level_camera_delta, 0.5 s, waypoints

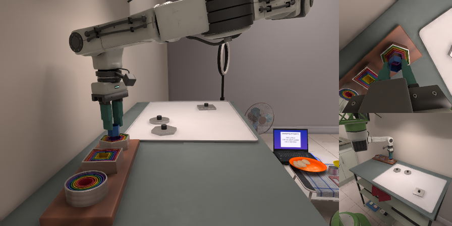R -168 194 660, 0 100 0, 50 0 86, 30. Base. Camera 289, -1 25 97, 100 3 0

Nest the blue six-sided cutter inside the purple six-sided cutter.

R500523502500501500494 B500500500
